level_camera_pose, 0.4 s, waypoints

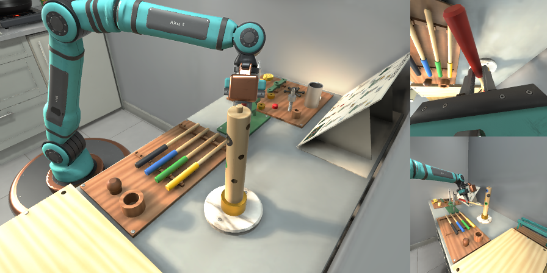R 95 439 637, -9 89 -45, 98 0 -18, 18. Camera 580, -1 61 79, 100 2 0
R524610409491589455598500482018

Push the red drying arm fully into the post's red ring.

R522610400491589455598500482000
